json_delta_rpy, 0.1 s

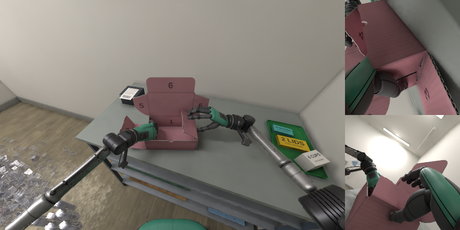R 486 -98 113, 7 87 -49, 4 49 87, 81, tips 16 3 125, 20 98 126, 4 99 125, -13 97 122, -27 96 106. L 518 116 38, 85 10 -51, -6 99 9, 0, tips 13 -40 124, 21 -52 125, 1 -51 125, -12 -51 121, -27 -48 109. Base. Head 0 40. Camera 114 0 533, 71 1 -70, 1 -100 0

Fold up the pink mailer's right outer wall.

{"right": {"position": {"x": -0.3, "y": 0.4, "z": -2.1}, "rotation": {"roll": -0.5, "pitch": -0.1, "yaw": 0.2}, "grip": 0.78, "thumb": {"thumb_x": 0.0, "thumb_y": 1.9, "thumb_z": 0.1}, "index": {"index_x": 0.1, "index_y": -1.8, "index_z": -0.2}, "middle": {"middle_x": 0.0, "middle_y": -1.4, "middle_z": 0.2}, "ring": {"ring_x": 0.0, "ring_y": -1.2, "ring_z": 0.0}}}
